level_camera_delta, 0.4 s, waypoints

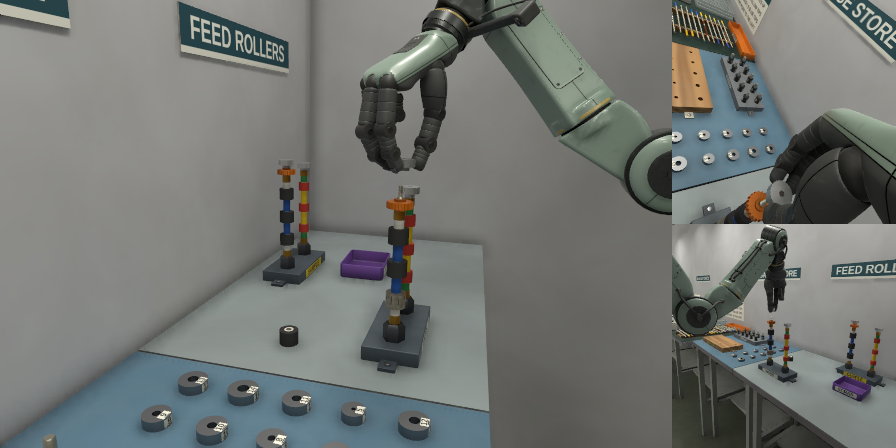R 88 60 623, 0 100 0, -90 0 -44, 20, tips 20 33 148, 31 73 149, 8 72 149, -13 50 68. Base. Camera 338, 0 23 97, 100 -2 0

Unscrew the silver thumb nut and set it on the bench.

R499496500500500500485t501512497i499493498m500495498r500502499 B500500500
